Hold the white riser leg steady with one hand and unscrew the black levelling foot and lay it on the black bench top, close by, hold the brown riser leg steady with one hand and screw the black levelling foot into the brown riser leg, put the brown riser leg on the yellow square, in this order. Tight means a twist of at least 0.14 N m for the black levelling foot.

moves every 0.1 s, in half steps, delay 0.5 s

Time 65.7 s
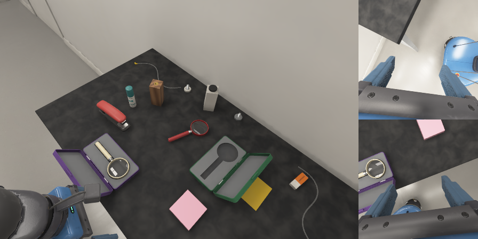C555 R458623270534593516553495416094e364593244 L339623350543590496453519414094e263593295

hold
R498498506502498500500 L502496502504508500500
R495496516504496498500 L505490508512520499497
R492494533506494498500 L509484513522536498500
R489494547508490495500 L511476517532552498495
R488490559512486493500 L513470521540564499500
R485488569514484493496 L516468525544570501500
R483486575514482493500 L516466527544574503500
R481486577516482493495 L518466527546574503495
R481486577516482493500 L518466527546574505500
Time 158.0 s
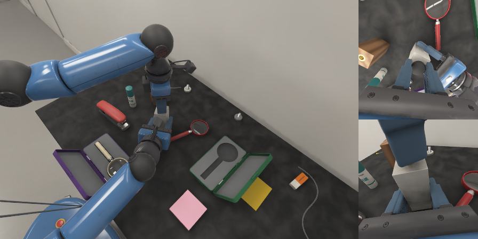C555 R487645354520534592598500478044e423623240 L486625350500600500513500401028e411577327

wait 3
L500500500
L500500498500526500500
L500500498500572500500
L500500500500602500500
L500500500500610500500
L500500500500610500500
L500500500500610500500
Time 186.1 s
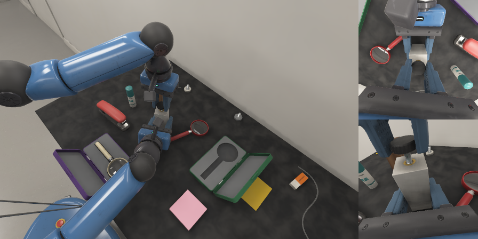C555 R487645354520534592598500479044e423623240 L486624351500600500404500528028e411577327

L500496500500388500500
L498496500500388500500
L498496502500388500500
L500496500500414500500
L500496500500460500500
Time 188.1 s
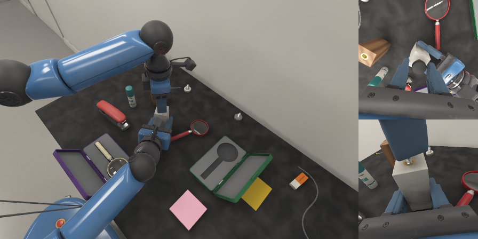C555 R487645354520534592598500478044e423623240 L486623351500600500511500401038e411577327

L500500500500612500500
L500500500500612500500
L500500500500610500500
L500500500500610500500
L500500500500610500500
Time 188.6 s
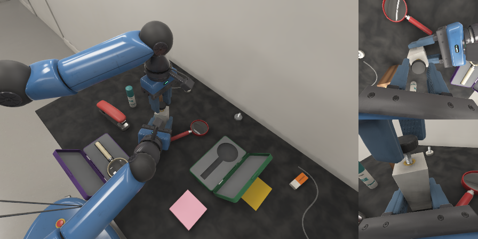C555 R487645354520534592598500478044e423623240 L486624351500600500425500434038e411577327

L500500500500612500500
L500500500500612500500
L500500500500610500500
L500500500500612500500
L500500500500612500500
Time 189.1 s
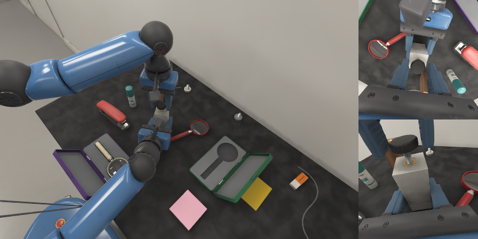C555 R487645354520534592598500478044e423623240 L486624351500600500406500533038e411577327

L500500500500610500500
L500500500502610500500
L500500498502612500500
L500500498500612500500
L502500500500610500500
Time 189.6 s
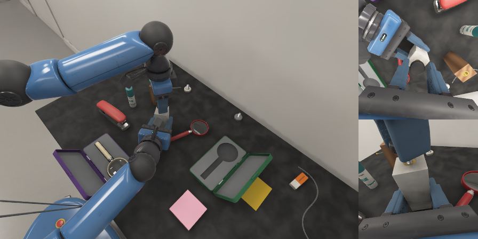C555 R487645354520534592598500478044e423623240 L486624351500600500483500599038e411577327

L500500502500610500500
L500500500500612500500
L500500500500612500500
L500500500500610500500
L500500500500610500500
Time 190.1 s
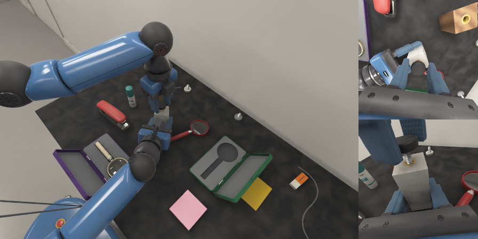C555 R487645354520534592598500478044e423623240 L486624351500600500578500563038e411577327

L500500500500612500500
L500500500500612500500
L500500500500586500462
L502500500500540500500
L502500500500510500500
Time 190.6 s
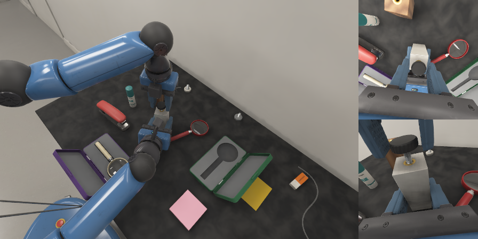C555 R487645354520534592598500478044e423623240 L486624351500600500593500463038e411577327

hold
hold
hold
L498500502500474500500
L498498502500430500500
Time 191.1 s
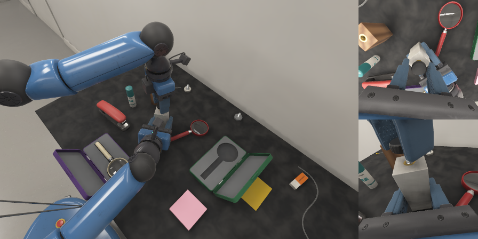C555 R487645354520534592598500478044e423623240 L486624351500600500546500411038e411577327

L498498500500398500500
L500498500500388500500
L500496500500388500500
L500496500500388500500
L500496500500388500500
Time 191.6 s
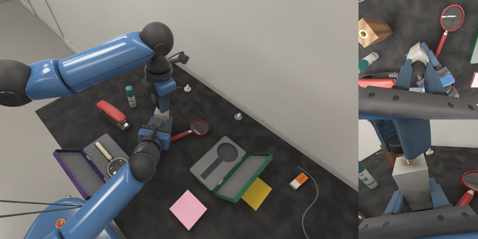C555 R487645354520534592598500478044e423623240 L486624351500600500558500419028e411577327

L500494500500390500500
L500494500500390500500
L500494500500388500500
L500494500500388500500
L500494500500388500500
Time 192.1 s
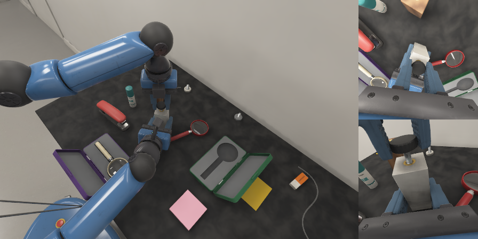C555 R487645354520534592598500478044e423623240 L486624351500600500599500511028e411577327

L500494500500388500500
L500494502500388500500
L500494502500390500500
L500494502500390500500
L500494500500388500500
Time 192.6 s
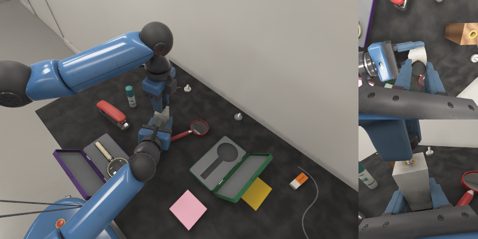C555 R487645354520534592598500478044e423623240 L486624350500600500540500592028e411577327

L498494500500388500500
L498494500500388500500
L500496500500388500500
L500494502500388500500
L500494502500388500500
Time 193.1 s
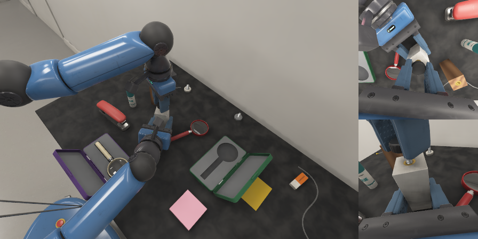C555 R487645355520534592598500478044e423623240 L486624351500600500439500580028e411577327

L498494502500388500500
L498494500500390500500
L498494500500388500500
L498494500500388500500
L500496500500388500500
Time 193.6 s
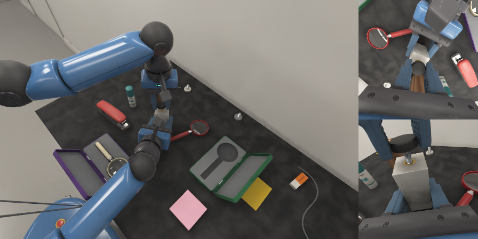C555 R487645354520534592598500478044e423623240 L486624350500600500401500486028e411577327

L500502500500390502500
L500502500500414502500
L500500500500458500500
hold
hold
